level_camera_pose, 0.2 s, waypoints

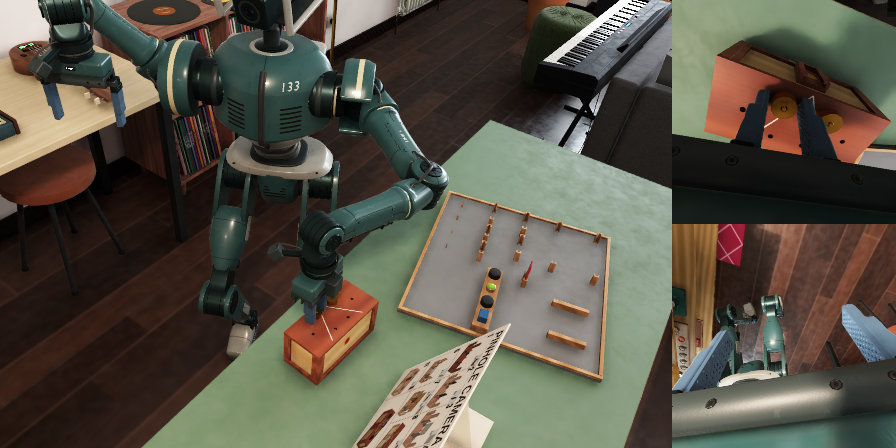R -425 582 947, 0 100 0, -99 0 11, 110. L 20 867 737, 0 100 0, 51 0 86, 30. Base. Camera 976, 5 65 76, 100 -7 0
R394645487500600500401500511110 L505717434500600500551500586030 B500500500

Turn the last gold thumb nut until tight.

L505717434500600501505499600030
